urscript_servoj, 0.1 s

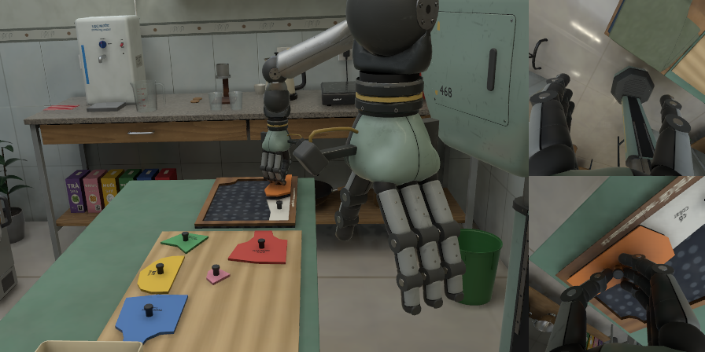R joints 78 103 -105 83 -64 7 32, 244 -709 46, 1 1 -100, 78 63 1, 11, tips 0 -14 145, 23 11 146, 0 15 147, -23 11 146. L joints 147 53 -132 125 -78 29 -109, 422 296 315, 0 0 -100, 14 -99 0, 126, tips 0 76 145, 23 -74 147, 0 -74 147, -23 -74 147. Torso joints 739. Base. Camera 650 734 570, -23 -92 -33, -97 26 -4
servoj([1.3592, 1.8040, -1.8253, 1.4538, -1.1141, 0.1159, 0.5606]) # right
rq_move(233) # right
set_thumb([0.000, -0.014, 0.145]) # right
set_index([0.023, 0.011, 0.146]) # right
set_middle([0.000, 0.015, 0.147]) # right
set_ring([-0.023, 0.011, 0.146]) # right
servoj([2.5650, 0.9236, -2.3045, 2.1898, -1.3579, 0.5059, -1.8950]) # left
rq_move(0) # left
set_thumb([0.000, 0.076, 0.145]) # left
set_index([0.023, -0.074, 0.147]) # left
set_middle([0.000, -0.074, 0.147]) # left
set_ring([-0.023, -0.074, 0.147]) # left
set_torso([0.739])
set_base([0.000, 0.000, 0.0000])

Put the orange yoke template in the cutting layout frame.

servoj([1.3583, 1.8005, -1.8268, 1.4498, -1.1122, 0.1175, 0.5604]) # right
rq_move(255) # right
set_thumb([0.000, -0.011, 0.143]) # right
set_index([0.023, 0.012, 0.146]) # right
set_middle([0.000, 0.009, 0.145]) # right
set_ring([-0.023, 0.012, 0.146]) # right
set_base([0.000, 0.000, 0.0004])
